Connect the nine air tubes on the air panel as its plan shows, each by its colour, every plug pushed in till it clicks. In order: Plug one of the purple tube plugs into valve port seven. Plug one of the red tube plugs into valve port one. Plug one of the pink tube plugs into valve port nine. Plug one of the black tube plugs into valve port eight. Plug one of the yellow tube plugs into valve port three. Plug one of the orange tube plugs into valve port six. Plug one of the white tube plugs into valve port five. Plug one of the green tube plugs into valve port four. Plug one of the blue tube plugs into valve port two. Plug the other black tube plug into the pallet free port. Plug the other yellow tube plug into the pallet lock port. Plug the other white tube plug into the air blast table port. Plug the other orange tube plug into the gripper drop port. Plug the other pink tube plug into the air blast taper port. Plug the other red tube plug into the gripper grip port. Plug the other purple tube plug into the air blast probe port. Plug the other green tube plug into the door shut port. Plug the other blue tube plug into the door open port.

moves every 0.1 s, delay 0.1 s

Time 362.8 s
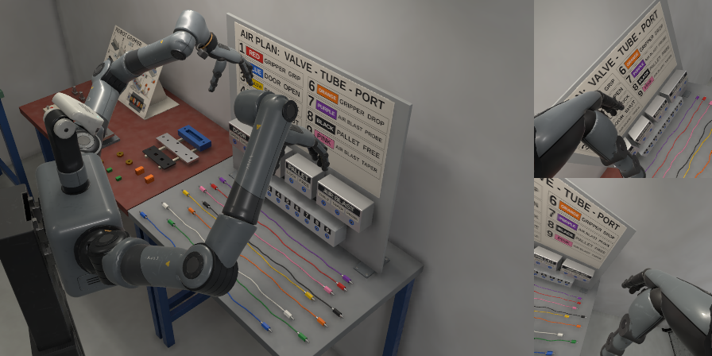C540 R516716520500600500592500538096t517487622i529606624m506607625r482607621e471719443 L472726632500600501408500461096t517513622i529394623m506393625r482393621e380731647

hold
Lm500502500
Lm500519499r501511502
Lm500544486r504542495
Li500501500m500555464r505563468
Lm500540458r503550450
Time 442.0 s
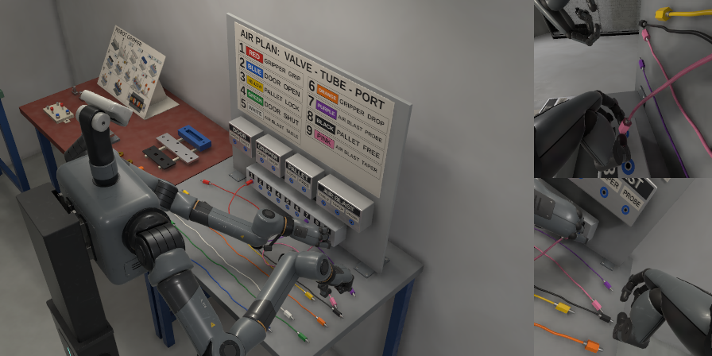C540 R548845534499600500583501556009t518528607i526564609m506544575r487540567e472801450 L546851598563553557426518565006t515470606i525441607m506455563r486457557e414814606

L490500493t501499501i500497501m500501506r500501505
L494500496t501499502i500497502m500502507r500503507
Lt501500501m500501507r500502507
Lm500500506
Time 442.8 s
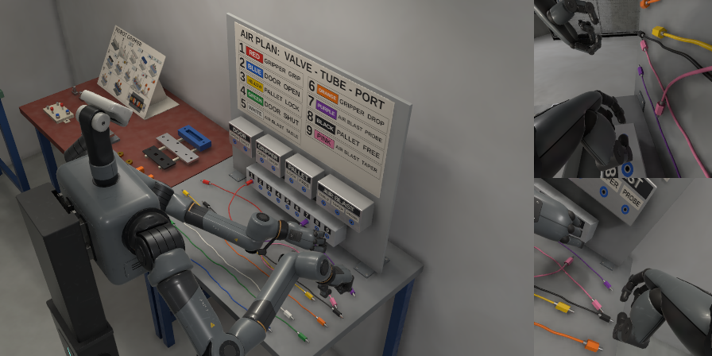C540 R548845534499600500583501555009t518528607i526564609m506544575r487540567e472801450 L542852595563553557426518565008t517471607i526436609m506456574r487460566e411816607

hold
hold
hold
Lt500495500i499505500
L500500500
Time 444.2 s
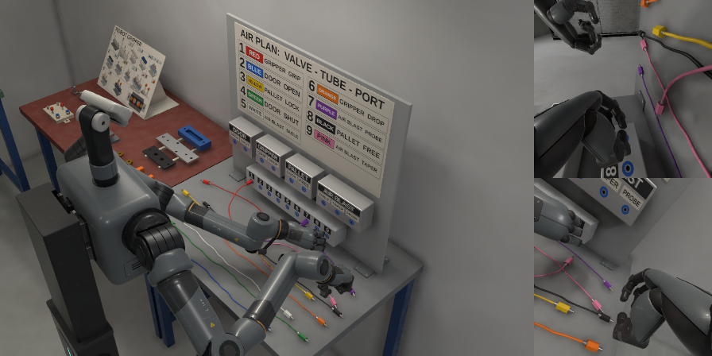C540 R548845534499600500583501555009t518528607i526564609m506544575r487540567e472801450 L542852595563553557426518565000t518464606i525447607m506456574r487460566e411816607

L500500500t499500501i500497501
hold
L501500499
L502500500
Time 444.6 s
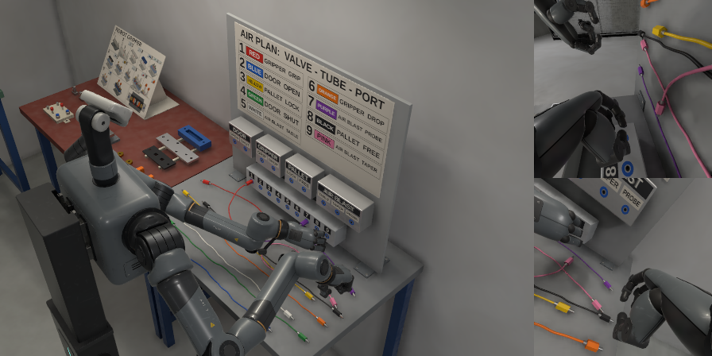C540 R548845534499600500583501555009t518528607i526564609m506544575r487540567e472801450 L542852595563553557426518565000t517463607i525444608m506456575r487460567e411816607

L503500503
L504500506
L505500508
L506500508
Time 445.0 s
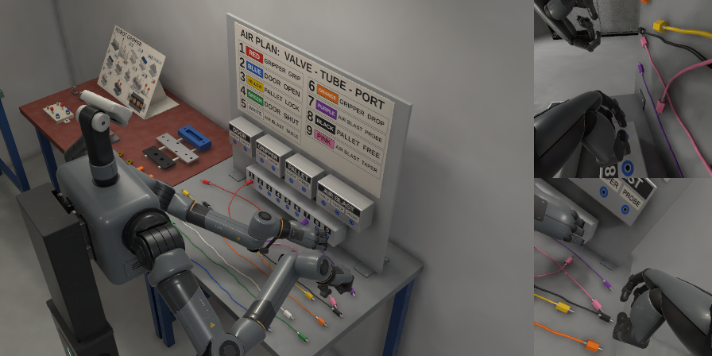C540 R548845534499600500583500555009t518528607i526564609m506544575r487540567e472801450 L544852597563553557426518565000t517463607i525444609m506456575r487460567e412815607

L505501508
L504500506
hold
hold
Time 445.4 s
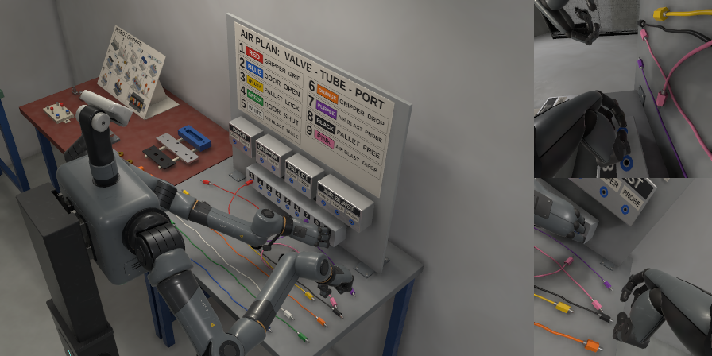C540 R548845534499600500583501555009t518528607i526564609m506544575r487540567e472801450 L546852600563553557426518565000t517463607i525444609m506456575r487460567e414814607

hold
hold
L498498499499500500500t500504500i500497500
L496494497498500501500t500508500i501493500
L492489494496499503500
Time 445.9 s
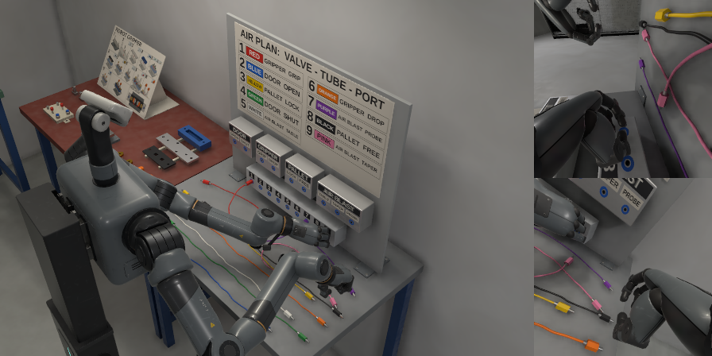C540 R548845534499600500583501555009t518528607i526564609m506544575r487540567e472801450 L545851599563554556426518565002t517467607i525440608m506456575r487460567e413814608

L487484490494497505500
L479480486491493508500
L472478485488490511500
L465481494487487511500
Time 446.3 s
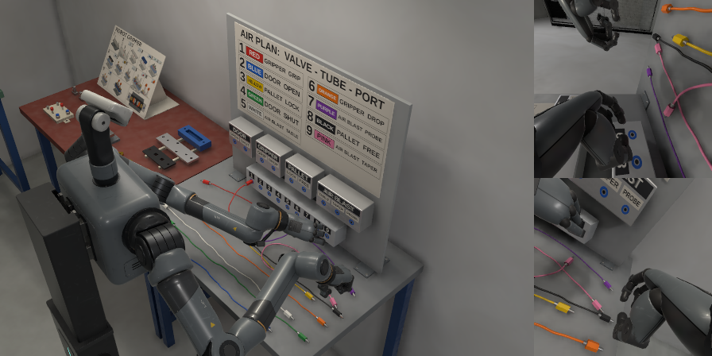C540 R548845534499600500583501555009t518528607i526564609m506544575r487540567e472801450 L538844594554565554420518558008t517471607i525437609m506456575r487460567e411813614

L461486508488484509500e482505513
L458491524490482506500e475507515
L455495534492482504500e468511513
R499500503500499499500 L454497539493482503500e464512510
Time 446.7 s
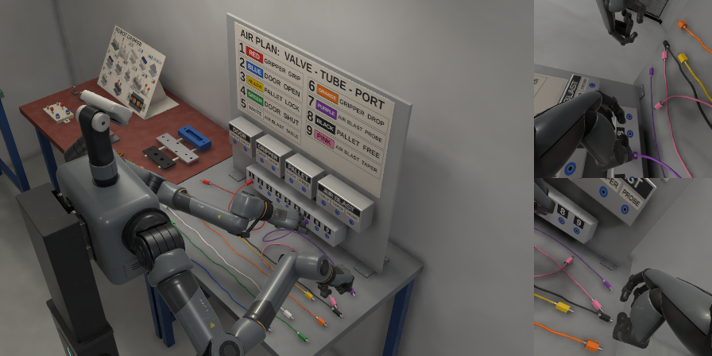C540 R548845534499600500583501555009t518528607i526564609m506544575r487540567e472801450 L520840599534579551408517535008t517471607i525437609m506456575r487460567e403815619

R499501505500496499500 L454497539493481503500e464511508
R499503512500489498500 L454497539493481503500e464509506
R499506520500483497500 L454498540493481503500e464507505
R498508527500477496500 L454498541492481503500
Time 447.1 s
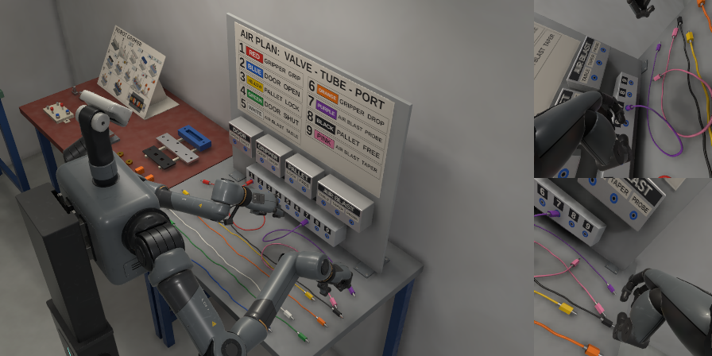C540 R548846538501600500576499565009t518528607i526564609m506544575r487540567e473801450 L499839615517586548402516508008t517471607i525437609m506456575r487460567e387820623

R497509533500472495500 L453498542492480503500
R497509534501470495500 L453499542493480503500
R497509534501470495500 L454502540492481502500
R496510534501470495500 L456508538491480500500
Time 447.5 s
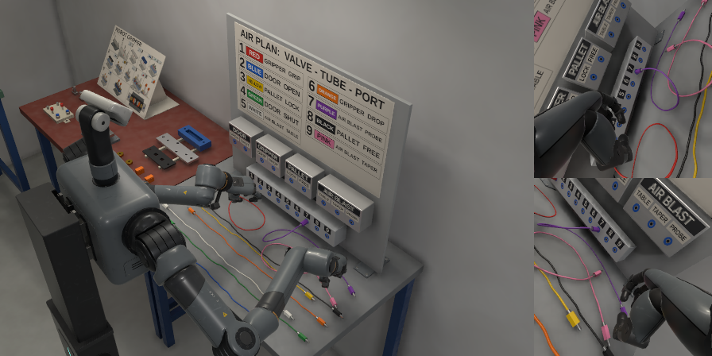C540 R547851553508600502538495592009t518528607i526564609m506544575r487540567e483798458 L476839634501592538404511476008t517471607i525437609m506456575r487460567e367822624

R496510534501469495500 L458515537490479499500
R497510535500469496500 L460521536489479497500
R497509535500470496500 L461526534489479496500e466501485
R496509534501470495500 L460529534488478495500e468500484
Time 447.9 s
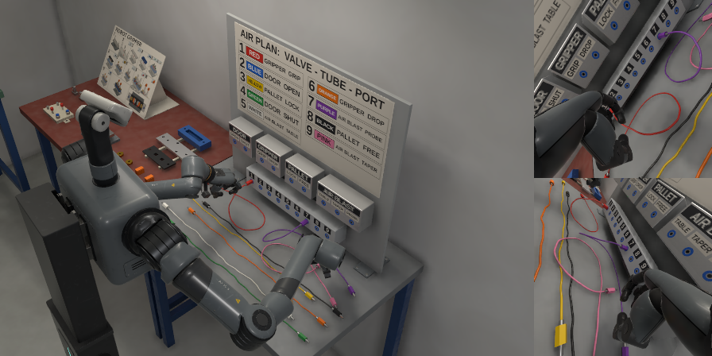C540 R546856568512599507493494600009t518528607i526564609m506544575r487540567e492797471 L458847648495598521416508446008t517471607i525437609m506456575r487460567e352823618

R496510533501470495500 L460529533488478495500
R497509531500472495500 L463526530489480495500
R498507527500476496500 L469522526491483496500
R498505519500483497500 L478516518494487498500
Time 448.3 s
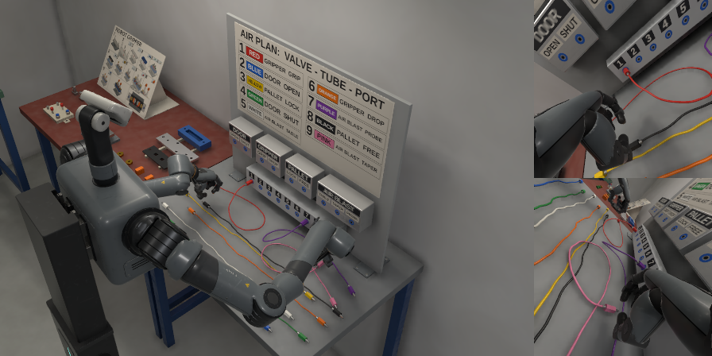C540 R545859580514598513457495590009t518528607i526564609m506544575r487540567e497798484 L443858660499600505434503425008t517471607i525437609m506456575r487460567e344823612

R499503511500490498500 L487509510496492499500
R500501504500495499500 L494504504
hold
hold
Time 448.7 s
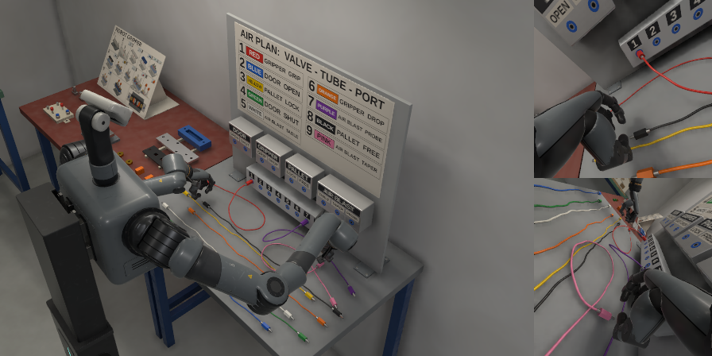C540 R545860585514598515444496583009t518528607i526564609m506544575r487540567e499798493 L439861664500600499442500419008t517471607i525437609m506456575r487460567e341823609

R500500500
R500501500
R500504500502500498500
R500508499505501495500
R500514498509502492500
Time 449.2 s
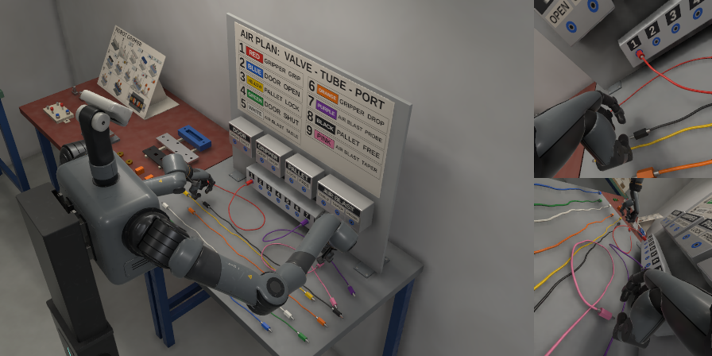C540 R545861585516597516444495583009t518528607i526564609m506544575r487540567e498799493 L439861664500600500442500419008t517471607i525437609m506456575r487460567e341823609

R500519498511502490500
R499519498508502492500
R499517499504501496500
R500514501502500498500
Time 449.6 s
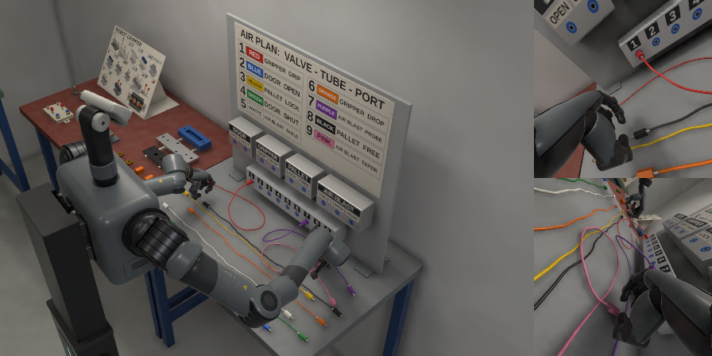C540 R545868584528592527446491584009t518528607i526564609m506544575r487540567e493804487 L439861663500600500442500419008t517471607i525437609m506456575r487460567e341823609

R500512501
R500509500
R500505499 L499500500
R500503499
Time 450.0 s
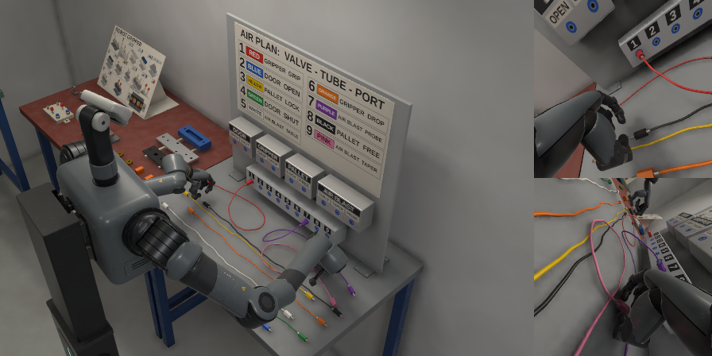C540 R545873585529591529446491583009t518529607i525564609m506544575r487540567e492806488 L439861664500600500442500419008t517471607i525437609m506456575r487460567e341823609

hold
hold
Rt500504500i500495500
hold
hold
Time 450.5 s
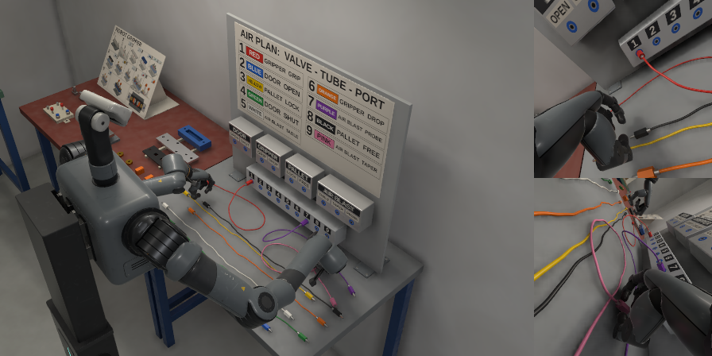C540 R545873585529591529446491583008t517529607i525563609m506544575r487540567e492806489 L438861664500600500442500419008t517471607i525437609m506456575r487460567e341823609

Rt500497500i500501500
Rt500500499i500499500m500500499r500500499
Rt501502499i500497499m500500497r500500497
hold
R500502499500500500500t501503499i500496499m500500497r500500497
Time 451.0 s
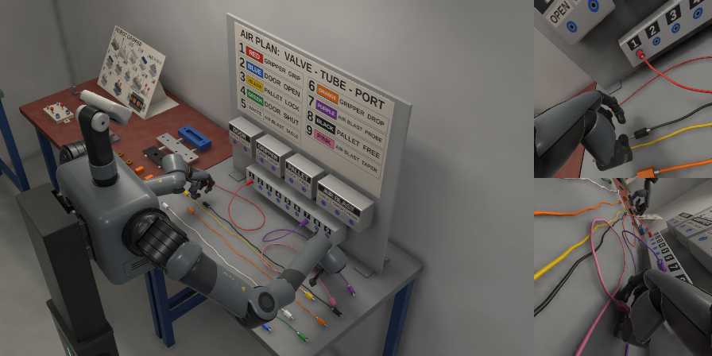C540 R545873585529591529446491583004t517531607i525559608m506544574r487540566e492806489 L438861664500600500442500419008t517471607i525437609m506456575r487460567e341823609

R500502499504500497500m500500497r500500497
R500502498510501492500t501503499m500500497r500500497
R499503498515501488500t500504500m500500497r500500497
R499504498518501486500m500500497r500500497
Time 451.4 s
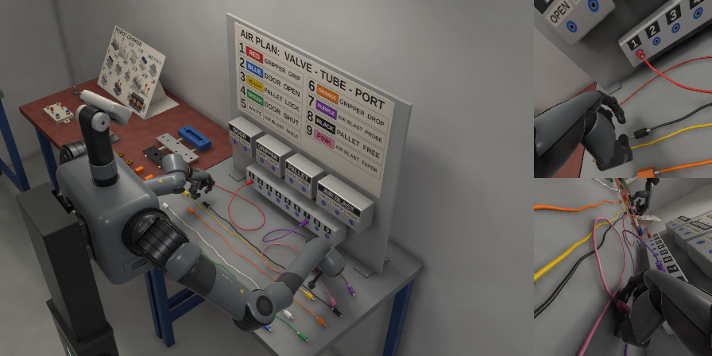C540 R546873585537585538445487583003t517532606i525558608m506544569r487540561e487810484 L438861664500600500442500419008t517471607i525437609m506456575r487460567e341823609

R500504498517501487500
R500504498513501489500t501503499m500500497r500501498
R501504498508500493500
R501504499504500497500
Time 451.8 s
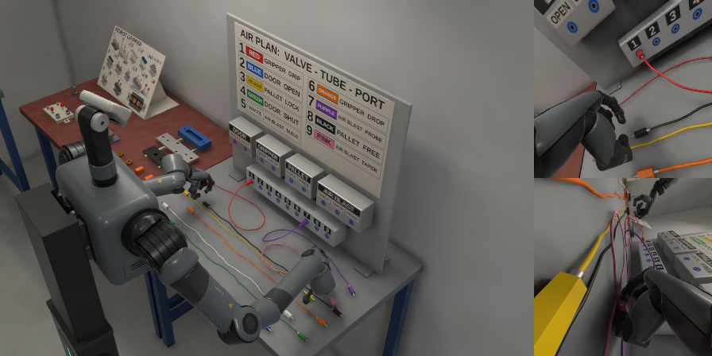C540 R545873585550568554443479579003t516532607i525559608m506544566r487541558e480815481 L438861663500600500442500419008t517471607i525437609m506456575r487460567e341823609

Rm500501498r500501499 L501500500
hold
hold
R500501499499500500500t502507497i499493498m500500501
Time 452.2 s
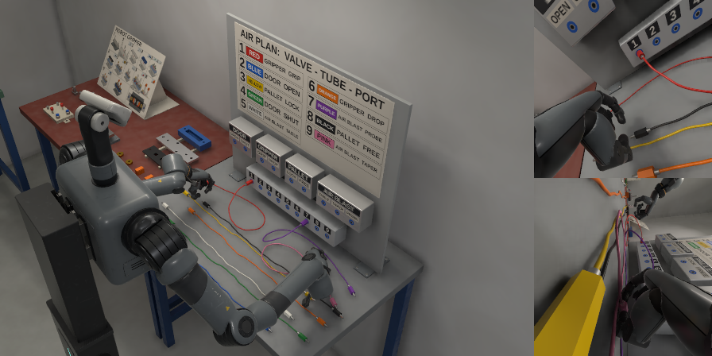C540 R546872585552565556442478579003t516532607i525558607m506545564r487542557e479816481 L438861664500600500442500419008t517471607i525437609m506456575r487460567e341823609

R500496499498500500500t503511495i499489495
R500488500497500500500t503512494
R498479502496500500500t503512495m500500499
R496474506495502501500t502508497i499493497r500501499
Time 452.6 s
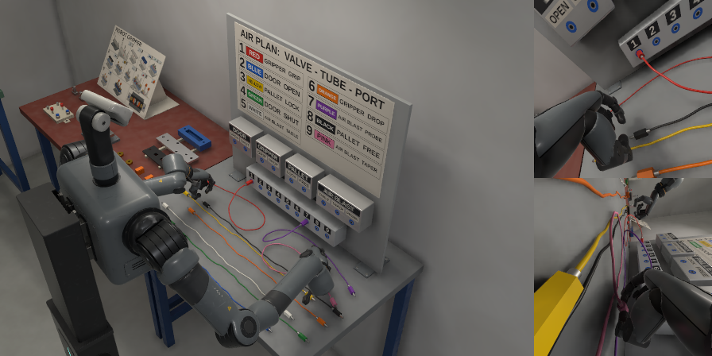C540 R546869585552567554443481580003t516532607i525558608m506545565r487542557e480815479 L439861664500600500442500419008t517471607i525437609m506456575r487460567e341823609

R495473511495504503500t502506498i499495498
R495476513495505504500
R496480514496505504500
R497486510497504503500
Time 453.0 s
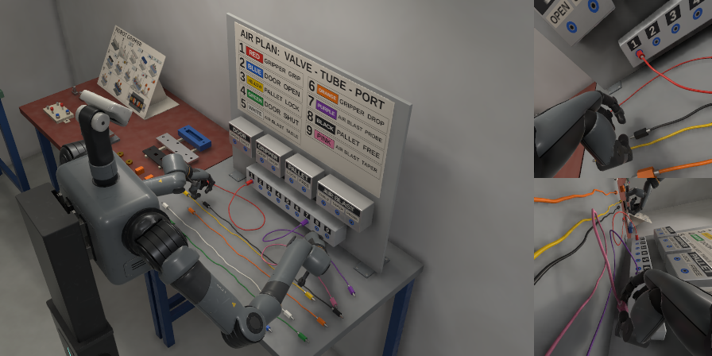C540 R544859589552573545448485584003t516532607i525558608m506545564r486543556e484810476 L438861664500600500442500419008t517471607i525437609m506456575r487460567e341823609

R497491506498502502500
hold
hold
R500500500
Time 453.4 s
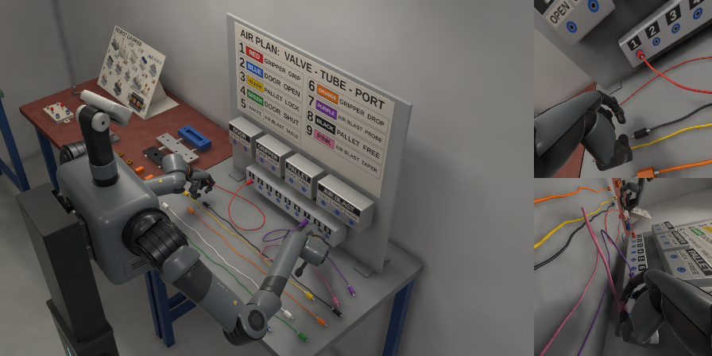C540 R543856591551575542451486586003t516532607i525558608m506545564r486543556e485810478 L438861664500600500442500419008t517471607i525437609m506456575r487460567e341823609

hold
hold
hold
R502498504502500497500
R505497508504501494500
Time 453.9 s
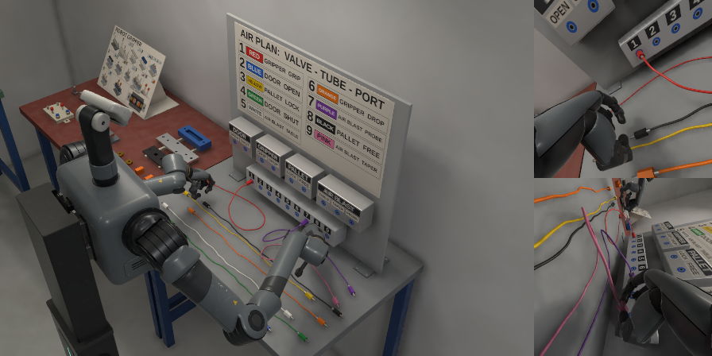C540 R543855592552574543451485586003t516532607i525558608m506545564r486543556e485810478 L438861664500600500442500419008t517471607i525437609m506456575r487460567e341823609

R506497509504501494500
R506498507504500495500
R506498505503500496500
R504498504503500497500
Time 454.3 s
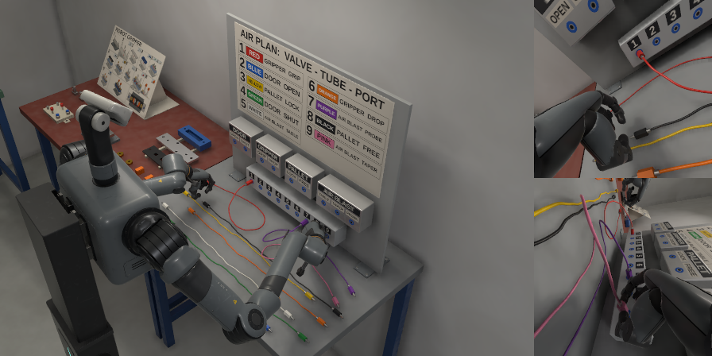C540 R546854595558568546450484585003t516532607i525558608m506545564r486543556e485811480 L438861664500600500442500419008t517471607i525437609m506456575r487460567e341823609

R502498502504499496500
R502497501505498494500t502508497i499493497
R503498502505498494500t502509496i499492496
R504498502504499495500t502511495i499491495
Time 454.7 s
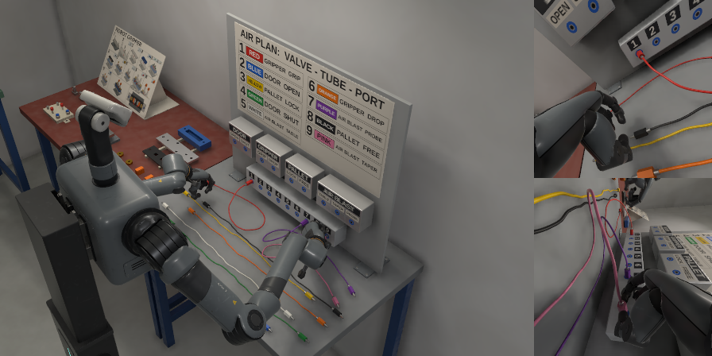C540 R546853596561561551447483583003t517532607i525558608m506545564r486543556e484811479 L438861663500600500442500419008t517471607i525437609m506456575r487460567e341823609

Rt502512495i499489495
Rt502513494i499488494
Rt502514494i499488493
hold
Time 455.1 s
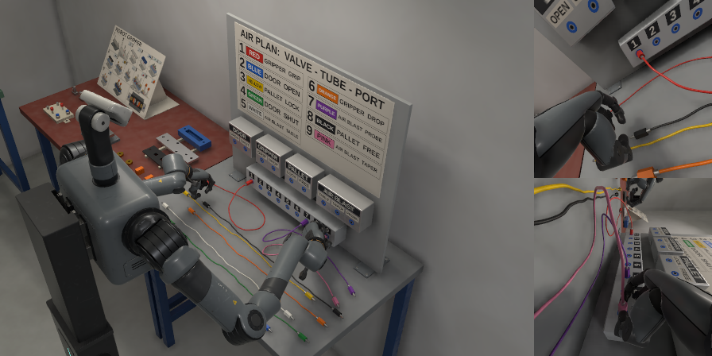C540 R547853596562558553446482582002t517532607i525558609m506545564r486543556e484811479 L438861664500600500442500419008t517471607i525437609m506456575r487460567e341823609

R501500501t503516492i499486491
R501500502502499498500t504519490i499483489
R502501502504498496500
R504501504i499483488
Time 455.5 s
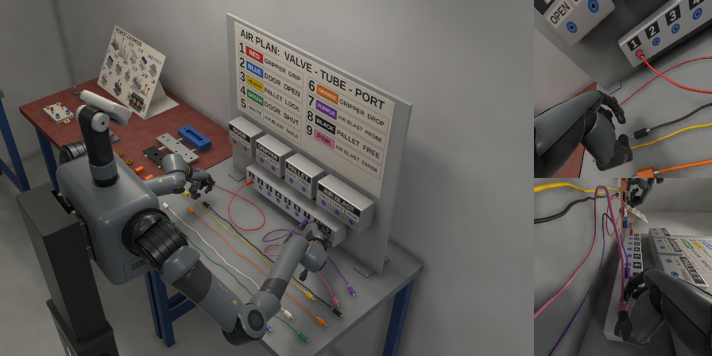C540 R547853596563555555445482582002t517532607i525558609m506545564r486543556e485811479 L438861663500600500442500419008t517471607i525437609m506456575r487460567e341823609

R507500507501500499500
hold
hold
hold
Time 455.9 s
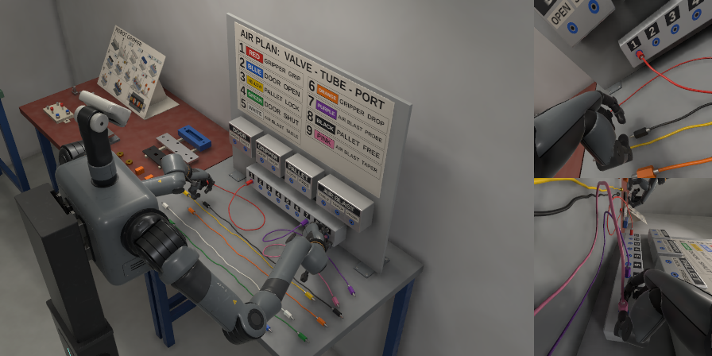C540 R548853597563553556444481581002t518532607i525557608m506545564r486543556e485811480 L438861663500600500442500419008t517471607i525437609m506456575r487460567e341823609

R504500503t501510496i499491496
R503500502t499500500i500499500
Rt500499500i500501500
R502500501t500498500i500502500
R498500498t500498500i500503500
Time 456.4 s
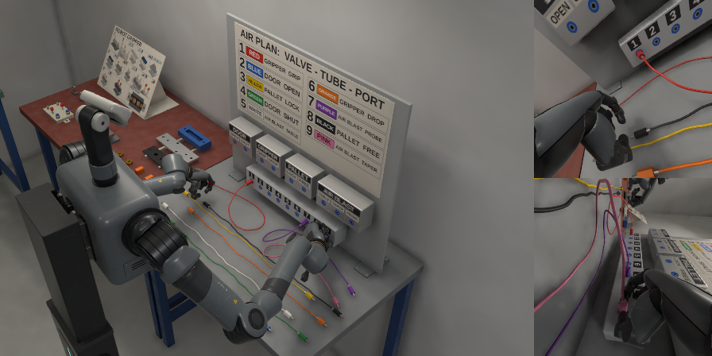C540 R548853598564553556444481581004t517531607i525558608m506545564r486543556e485811480 L438861664500600500442500419008t517471607i525437609m506456575r487460567e341823609

R494500494t500497500i500503500
R492499491t500497500i500503500
R491498491t500499500i500503500m500499503r500499502
R491499491m500499507r500499505
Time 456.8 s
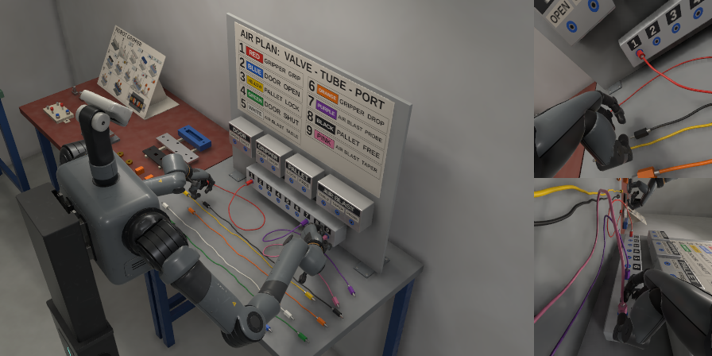C540 R546853595564553556444482581009t517527607i525561608m506545564r486543556e484811477 L438861664500600500442500419008t517471607i525437609m506456575r487460567e341823609

R492500492i500502501m500499507r500499505e497497488
R495500495m500500506r500499505
Rm500500505r500499505
Rr500499504
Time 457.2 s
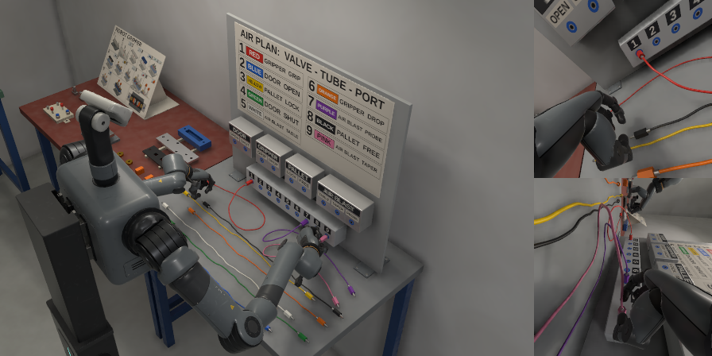C540 R543853592564553556444481581009t517528607i525564609m506544572r487541563e483810473 L438861664500600500442500419008t517471607i525437609m506456575r487460567e341823609

R500500500r500499503
Rt500502500i500497500 Lt500498500i500502500
Rt500505500i500495500 L503503497i500501500
L506507494t501492497i499507497m500500498r500500498
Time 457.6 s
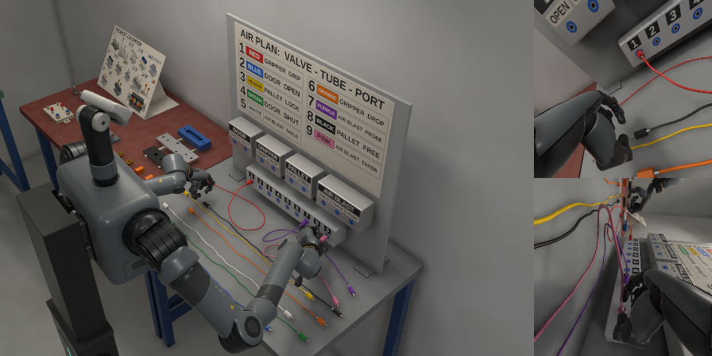C540 R543853592564553556444481581006t517530607i525561609m506544574r487540566e483810473 L439862663500600500442500419006t517470607i525438609m506456575r487460567e341824609

Ri500495500 L510512490500499500500t500497500i500503500m500499500r500501500
R500501500 L513517487t501496499i500505499m500500499r500500499
Rt500502500 L511518489t500503502i500499502m500500501r500500501
R499501501t500502500 L507516494t500499500i500502500
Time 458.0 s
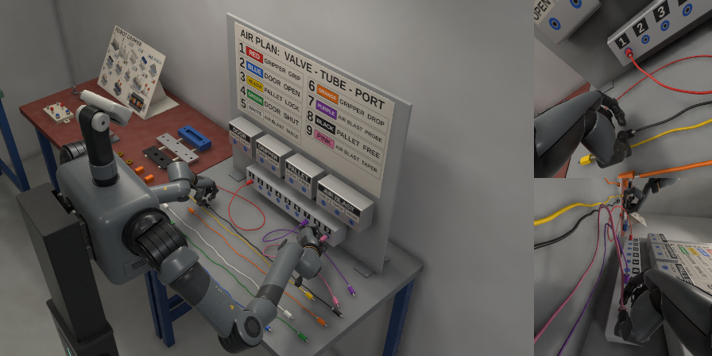C540 R543853592564553556444482581001t517533607i525557609m506544574r487540566e482810473 L443868659500600500443500418000t518465606i525443608m506456574r487460566e344825607

R501500503t500503500 L503515497t499501501i500498501
R503499504t501502499i500496498 L500513499
R506499506t500501500i500501500 L499509500
R508500507t499501501i500501501 L500505500
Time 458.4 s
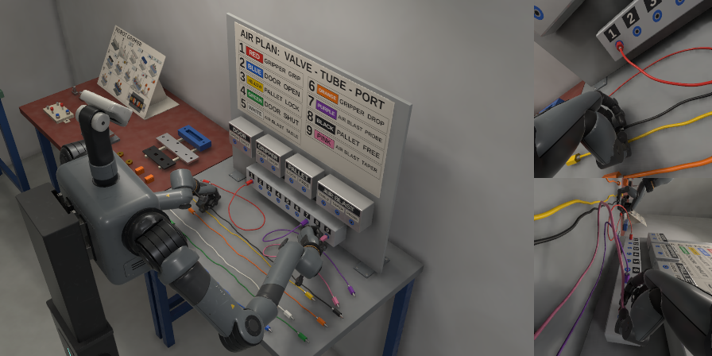C540 R544853593563553556444481581000t519536606i525555608m506544574r487540566e483810474 L444873658500600500443500418001t517466607i525441609m506456575r487460567e346826606

R510500509t499498502i500500501 L500504500
R511500510t499501501i500496499m500500499r500500499 L501504501
R510501510t499504499i499493497m500500497r500500497 L501504502
Rt500507498i500492496 Lt501502501
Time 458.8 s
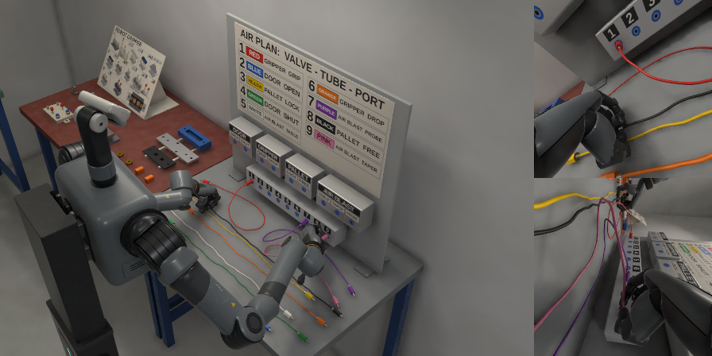C540 R545853594563553556444481581000t519536605i525554608m506544573r487540565e484810476 L444874658500600500442500418001t517466607i525441609m506456575r487460567e346826606

Rt500508498m500500497r500500497 Lt501502502
Rm500500497r500500497
R508500507m500500497r500500497 L501503501t500506502i500497501
L501501501t500510501i500494500
Ri499492496m500500497r500500497 L500499500500500500500t500511501
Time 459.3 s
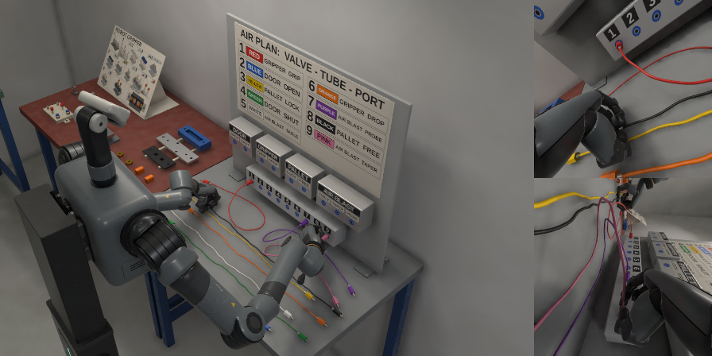C540 R545853594563553556444481581000t519536605i525554607m506544569r487540561e484810477 L444873658500600500442500418001t518466607i525440609m506456575r487460567e346826606

L501499501t500508501
hold
Rm500500497r500501499 L502501504t500499500
R508500507r500501499 L500502505t500496499
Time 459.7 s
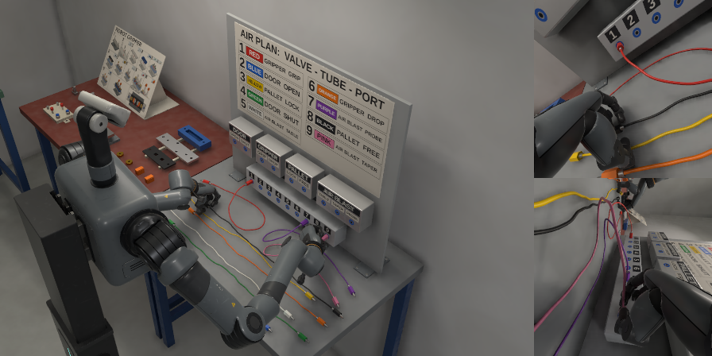C540 R545853594563553556444481581000t519535605i525554607m506544566r487540558e484810477 L443873657501600500442501418015t518477608i526435609m506456575r487460567e345826605

Rm500501498r500501499 L497502509
Rr500501499 L494502513e494496507
Rr500501499 L496504511
L499505506
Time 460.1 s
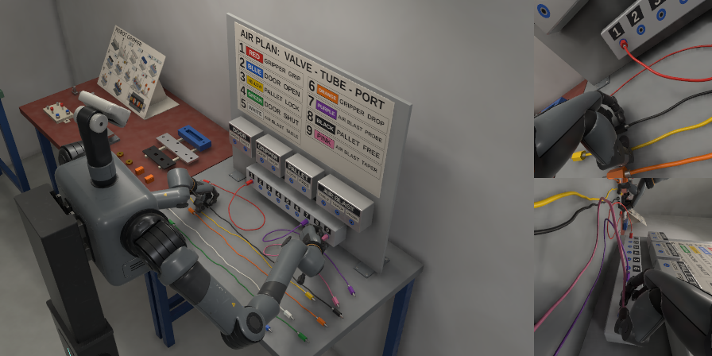C540 R545853594563553556444481581000t519535605i525554607m506544564r487542557e484810476 L441873660501600501443501418011t518473608i526435609m506456575r487460567e344826607

L501504503
hold
hold
hold
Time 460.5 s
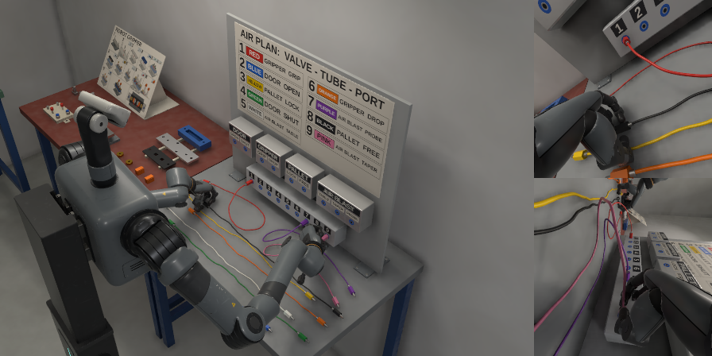C540 R545853594563553556444481581000t519535605i525554607m506545564r486542556e484810476 L441873661501600500443501418011t518473607i526435609m506456575r487460567e343825607

L502503502
L502505503t499499500
L503506504
Lt499500500
Lt501498500i500503500m500500499r500500499
Lt501495499i500505498m500500497r500500497
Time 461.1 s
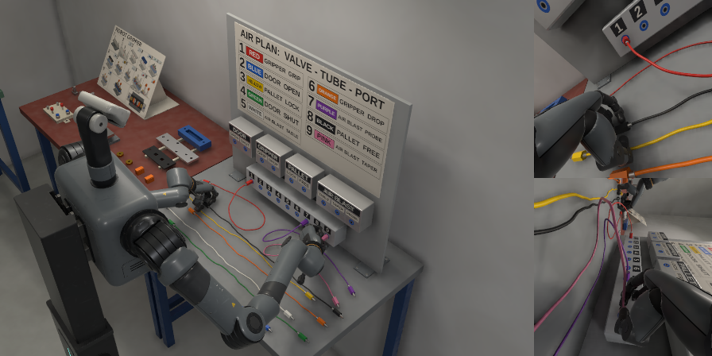C540 R545853594563553556444481581000t519535605i525554607m506545564r486542556e484810477 L441874661501600500443501418011t517473607i526435608m506456575r487460567e344825607

Lt501496499
Lt500497500i500502500m500500497r500500497
Lt500502502i501496502m500500502r500500503
Rr500501500 Li500499502m500500503
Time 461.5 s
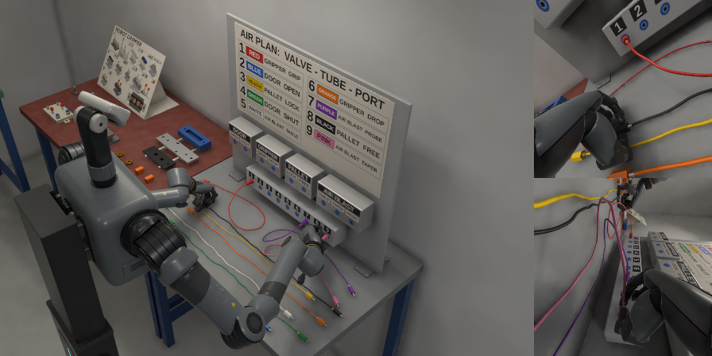C540 R545853594563553556444481581000t519535605i525554607m506545564r486542556e484810477 L441874661501600500443501418006t518470606i525439607m506456572r487460563e344825607

Rt500507499i500495497m500500501r500500501 Lt500497501i500504501
R507500506t499501502i500501500m500499505r500499505 Li500504501
R505500504t499495503i501508502m500500506r500498508 Li500505500
R502499502t499493503i501509502m500499508r500500507 Lt500499500i500501500
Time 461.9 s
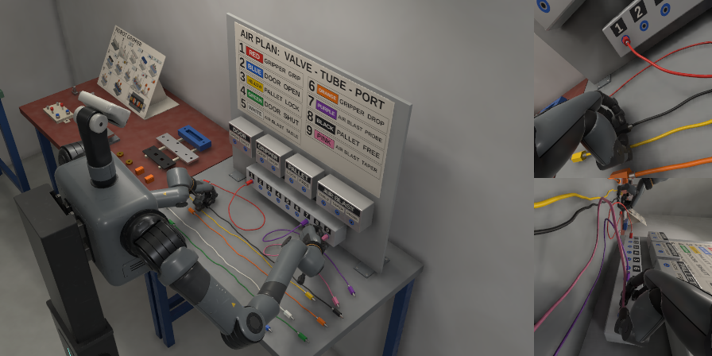C540 R545853594563553556444481581000t519536604i525555607m506544567r487542560e484810476 L441874661501600500442501418004t517470607i525441609m506456575r487460567e344825607

R498496500499500501500t498491503i501510502m500500506r500499505 Lt501497499i500503498m500500498r500500498
R495493496498501503500t497492503i500505501m500500505r500499503 Lt501495499i500504498m500500497r500500497
R489486491495502507500t498496502i500501500 Lm500500497r500500497
R483480484493505510500t500501500m500500501 L500504501m500500497r500500497
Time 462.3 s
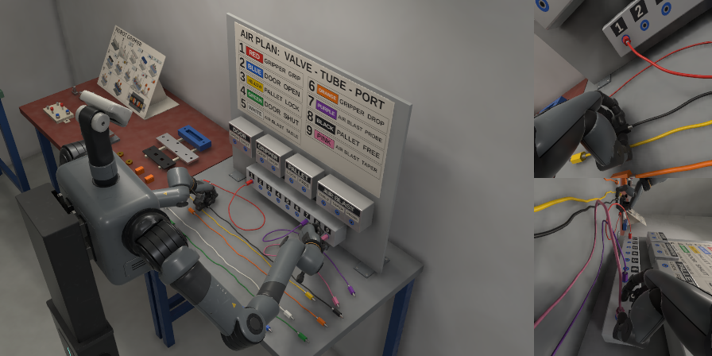C540 R544851594563555555445481581010t517528607i526565609m506544574r487540566e484810474 L442874662501600500443501418004t517470606i525442608m506456573r487460565e344825607

R481479478492510512500 Lm500500497r500500497
R482481474491515515500
R489484471492520516500 Lm500500497r500500497
R498489469494525515500e470519500 L500505500500500501500
